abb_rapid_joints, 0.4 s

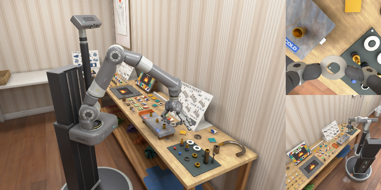R joints -30 22 -2 103 -17 63 9, 529 253 141, 2 0 -100, 100 4 2, 37, tips 0 -31 158, 30 111 167, 0 29 160, -30 114 166. Torso joints 622. Base. Camera 820 -846 822, -39 84 -39, 91 42 -1
MoveAbsJ [-30.4,22.3,-2.2,102.7,-16.6,63.4,8.6], vmax, fine, tool0;
g_MoveTo 36.5;
Set_thumb [0.0,-31.0,158.0];
Set_index [30.3,111.4,167.2];
Set_middle [0.0,28.8,160.0];
Set_ring [-30.3,113.8,166.0];
Set_torso [622.2];
Set_base [0.0,0.0,0.0];

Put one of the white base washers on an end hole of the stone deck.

MoveAbsJ [-35.4,16.8,-0.5,112.2,-16.0,59.1,17.0], vmax, fine, tool0;
g_MoveTo 21.9;
Set_thumb [0.0,-27.7,156.7];
Set_index [30.3,111.0,167.5];
Set_middle [0.0,23.8,158.1];
Set_ring [-30.3,113.7,166.0];
